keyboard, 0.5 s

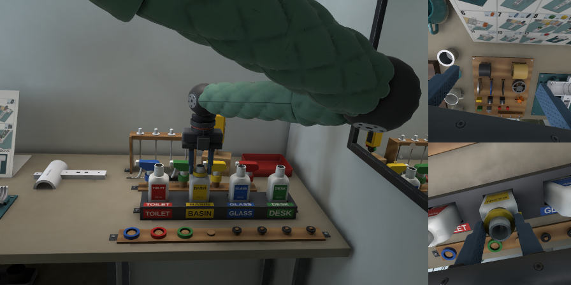R -11 444 951, 0 100 0, 99 0 11, 41. L -959 276 1049, 0 100 0, 100 0 -8, 110. Base. Camera 1383, 2 35 94, 100 -7 0

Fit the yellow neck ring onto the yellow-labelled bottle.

R> f3 z13
